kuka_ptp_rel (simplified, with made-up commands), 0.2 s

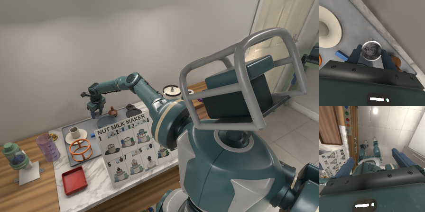R joints 160 24 -116 84 -30 106 -126, 332 -115 1419, 0 0 -100, 0 -100 0, 110. L joints 94 68 121 48 66 54 -8, 72 833 938, -3 20 -98, 98 21 1, 56. Torso joints 483. Base. Camera -364 -83 1734, 59 52 -62, 66 -75 0

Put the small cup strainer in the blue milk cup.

L: PTP_REL {A1 6.35, A2 -6.19, A3 -10.28, A4 6.47, A5 2.78, A6 3.28, A7 2.21}
L: GRIP(52.8)
